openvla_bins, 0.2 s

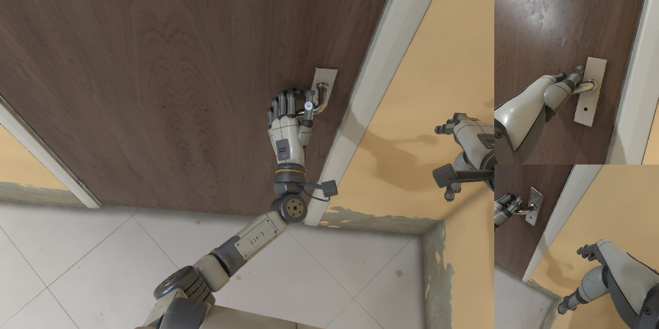R 336 -5 842, -6 33 94, 4 -94 33, 96, tips 15 -12 123, 21 106 124, 4 106 125, -13 107 122, -28 104 102. L 134 -116 1035, 52 -63 58, 54 77 34, 0, tips 64 -96 80, 23 -80 105, 4 -84 111, -13 -78 105, -32 -70 91. Camera 1886, 0 -37 -93

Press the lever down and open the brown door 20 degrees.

128 128 128 128 128 128 255 128 128 128 128 128 128 128 128 128 128 128 128 128 128 128 129 139 124 127 137 128 0 128 128 128 128 128 128 128 128 128 128 128 128 128 129 128
